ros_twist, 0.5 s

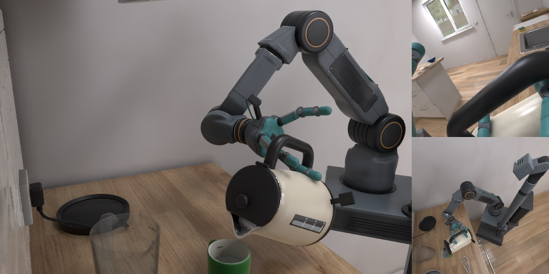R 222 445 262, -88 47 5, 25 55 -80, 127, tips 0 -79 147, 40 51 150, -58 41 149. Camera 189 1173 497, 31 -90 -30, -94 -33 2

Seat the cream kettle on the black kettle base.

twist: {linear: {x: -0.024, y: -0.046, z: -0.028}, angular: {x: 0.36, y: -0.20, z: 0.00}}
gripper: {position: 0.142}
thumb: {thumb_x: 0.000, thumb_y: 0.000, thumb_z: 0.000}
index: {index_x: -0.002, index_y: -0.001, index_z: 0.001}
middle: {middle_x: 0.000, middle_y: 0.003, middle_z: 0.000}
